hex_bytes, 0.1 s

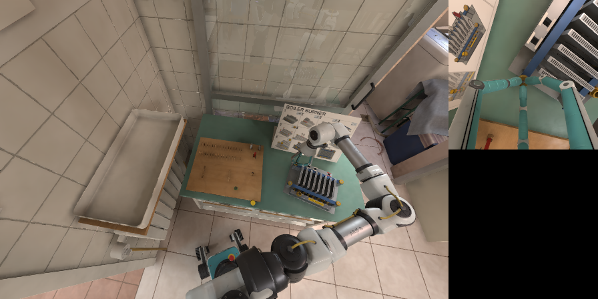R 428 907 437, 0 100 -1, -37 0 -93, 8, tips 0 -10 199, 9 5 199, -9 5 199. Base. Camera 987, 0 86 50, 100 1 0

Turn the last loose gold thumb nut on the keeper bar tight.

7FB7FA8048057FF51DF4B800800800800800800800800800800800800
